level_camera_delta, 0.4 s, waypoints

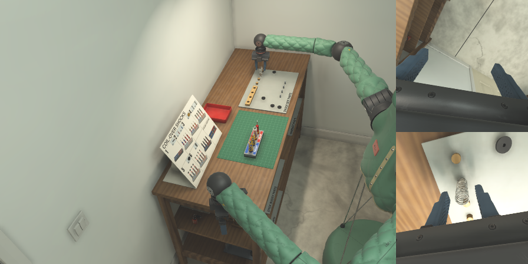R 264 1329 2031, 0 100 0, 94 0 -35, 44. L -46 1165 763, 0 100 0, -3 0 -100, 110. Base. Camera 1395, -8 67 73, 99 12 0

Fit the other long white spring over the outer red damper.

R500500500500500500456 L500500500500500500500 B500500500
